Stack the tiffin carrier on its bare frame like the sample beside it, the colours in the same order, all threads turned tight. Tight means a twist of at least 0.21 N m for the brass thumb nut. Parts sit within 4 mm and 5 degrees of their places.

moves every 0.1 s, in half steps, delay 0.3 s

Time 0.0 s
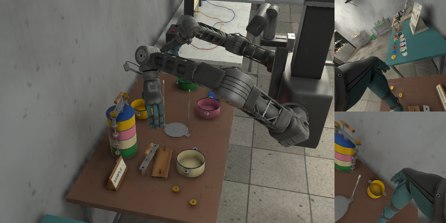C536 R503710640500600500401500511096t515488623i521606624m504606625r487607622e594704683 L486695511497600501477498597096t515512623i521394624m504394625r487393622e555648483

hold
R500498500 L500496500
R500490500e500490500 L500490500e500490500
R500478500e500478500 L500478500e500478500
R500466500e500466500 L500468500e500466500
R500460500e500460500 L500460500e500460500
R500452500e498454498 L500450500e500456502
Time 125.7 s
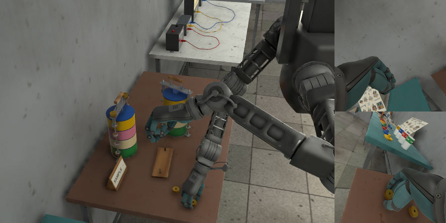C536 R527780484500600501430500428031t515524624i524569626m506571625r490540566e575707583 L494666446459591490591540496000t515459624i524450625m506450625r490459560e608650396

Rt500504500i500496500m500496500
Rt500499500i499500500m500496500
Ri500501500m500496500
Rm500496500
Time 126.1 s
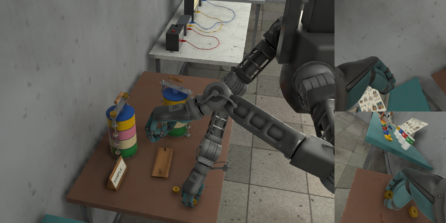C536 R527780484500600501430500428024t515526624i524564626m506566625r490540566e575707583 L494665446459591490591540496000t515459624i524450625m506450625r490459560e608650396

Rt500502500i500498500m501500500
Rt501507499i499496499m500499499r500500499
Rt501509499i499496499r500500497
Ri500496499m500497499
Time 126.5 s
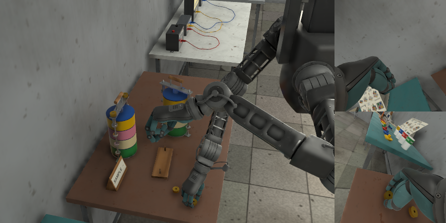C536 R527780484500600501430500428024t515524624i524564626m506563625r490540566e574707583 L494665446459591490591540496000t515459624i524450625m506450625r490459560e608650396

Rt500508498i500495499r500500497
Rt500509497i499494498m500496498r500500497
hold
Rt501510498i499493498m499494498r500500497
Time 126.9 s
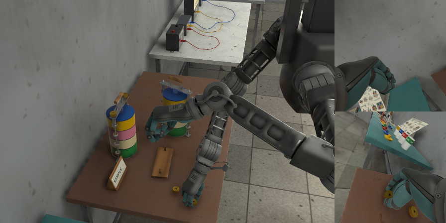C536 R527780484500600501430500428021t515527625i524563626m506563625r490541563e575707583 L494665446459591490591540496000t515459624i524450625m506450625r490459560e608650396

Rt502511498
Rm500495499r500501497e500500500 Le498512502
Rt502512498
Rt501512497r500501498 Le493522503
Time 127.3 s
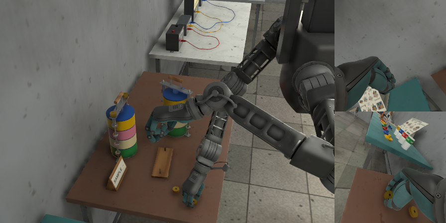C536 R527780484500600501430500428020t514527624i524562625m506562624r490541560e575707583 L494665446459591490591540496000t515459624i524450625m506450625r490459560e608650396

Rr500501498 Le493526503
Le491534505
Le489540506
Le486554510
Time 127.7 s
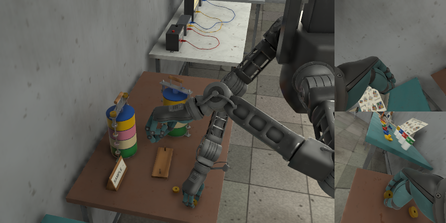C536 R527780484500600501430500428020t515527624i524562625m506562625r490542557e574707583 L494665446459591490591541496000t515459624i524450625m506450625r490459560e607655396

Rt501513497i498493498m500495498r500501500 Le481560515
Ri498492498m500494498 Le481558517
hold
hold
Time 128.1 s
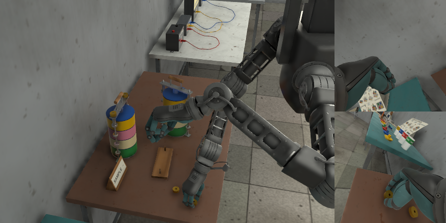C536 R527780484500600501430500428020t515527624i524562626m506562625r490543556e574707583 L494665446459591490591540496000t515459624i524450625m506450625r490459560e604665399

hold
Rt502515496
hold
R500498500
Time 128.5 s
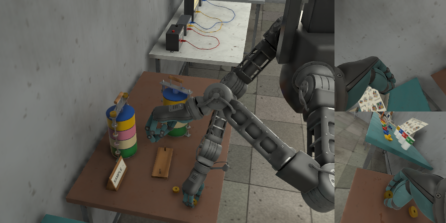C536 R527780484500600501430500428020t515527624i524562626m506562625r490543556e574707583 L494665446459591490591540496000t515459624i524450625m506450625r490459560e602669400

R502492500
R500480500 L500500498
R500460502
R499442506500498500500
R494432525500494502500
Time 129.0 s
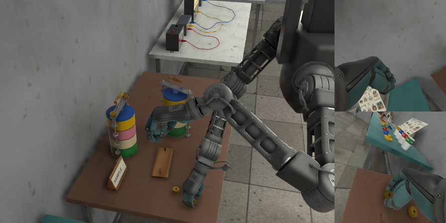C536 R528779484500600501430500428020t515527624i524562626m506562625r490543556e574707584 L494665446459591489591540496000t515459624i524450625m506450625r490459560e602669400

R488430547501490504500
R484430570503486507500e469476584
R481432584503482509500e471468598
R480434594502480511500e476464605
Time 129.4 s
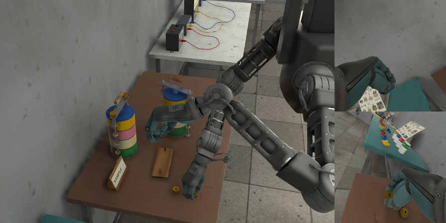C536 R527769486499600501432500427020t515527624i524562626m506562625r490543556e571705589 L494665445459591490591540496000t515459624i524450625m506450625r490459560e602669400

R479432598502480511500
R479432598502480511500
R477430596502480511500
R477432596503480509500
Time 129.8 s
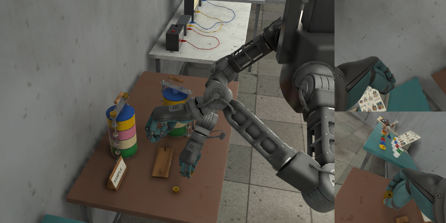C536 R523754503492600502441497419020t515527624i524562626m506562625r490543556e566699609 L494665445459591490591541496000t515459624i524450625m506450625r490459560e602669400

R477432596503478509500
R477432596502478511500e513436590
R477432596502480511500
R479432598502480511500
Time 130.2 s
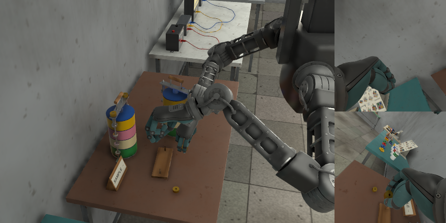C536 R518737526483599501456494410020t515527624i524562626m506562625r490543556e566687635 L494665445459591490591540496000t515459624i524450625m506450625r490459560e602670400

R479432596502480511500
R477432596503480509500
R477432596503480509500
R477432596502480511500 L500500500
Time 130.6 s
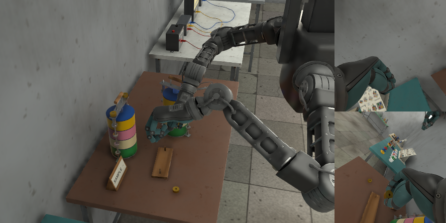C536 R513723546475597499471492405020t515527624i524562626m506562625r490543556e572674652 L494665445459591490591540496000t515459624i524450625m506450625r490459560e602669400

R477434597503480509500
R474442601504478503500
R472448605505478497500
R471462611506478487500
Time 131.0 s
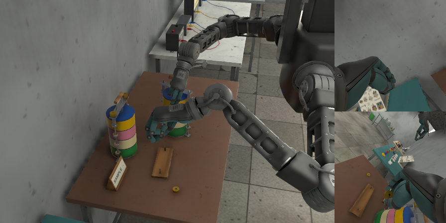C536 R509710564469595497484492402020t515527624i524562626m506562625r490543556e578667662 L494665445459591490591540496000t515459624i524450625m506450625r490459560e602669400

R468476612508478477500
R467488608509480469500e471484483
R468500600510482467500e462482475 L500500502
R473518583509486471500 L501502508
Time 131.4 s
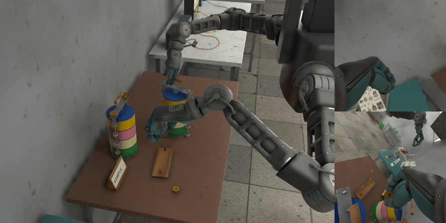C536 R503698590474596495501495400020t515527624i524562626m506562625r490543556e583662667 L494666445459591490591540496000t515459624i524450625m506450625r490459560e602669400

R481534562508488477500 L503504517500502500500
R489550539507492485500 L505508531500504500500
R492554521 L504514547502506500500
R496542510 L507520566502510498500e474516512
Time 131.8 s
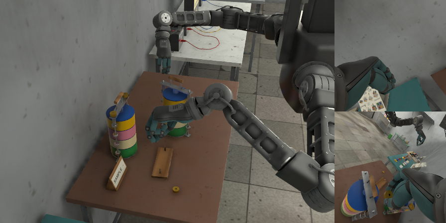C536 R498699610495600498513499401020t515527624i524562626m506562625r490543556e576660662 L494666447459591490591540496000t515459624i524450625m506450625r490459560e602669400

R500526502502500498500 L510524583502512498500
L510526597502512500500
R500504500 L510530603504512501500
L510530605504514499500
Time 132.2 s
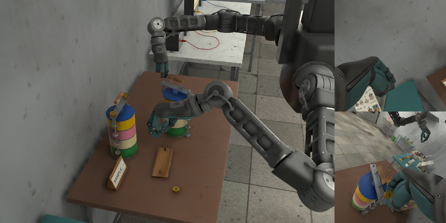C536 R497709614500600500516500401020t515527624i524562626m506562625r490543556e575663660 L495669458459591493591540491000t515459624i524450625m506450625r490459560e597672402

R500500500500500502500 L510530605502514498500
L510530605502514498500
L512530606502514498500
L512530606502514500500
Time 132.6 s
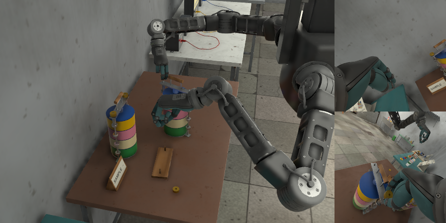C536 R497710614501600501516500401020t515527624i524562626m506562625r490543556e575663660 L497675480459591498590540483000t515459624i524450625m506450625r490459560e585683411

L510530605504514501500
L510530605504514499500
L510530605504512501500
L510530605502512500500
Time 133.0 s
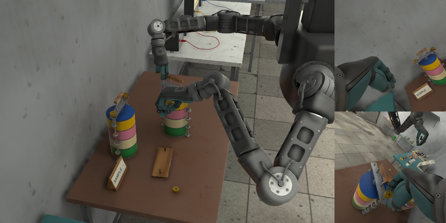C536 R497710614500600500516500401020t515527624i524562626m506562625r490543556e575663660 L500682503460591504588540475000t515459624i524450625m506450625r490459560e575692424

L512530604502514500500
L510530603504514501500
L510532605504514501500e479520565
L512530606504514501500e479516565
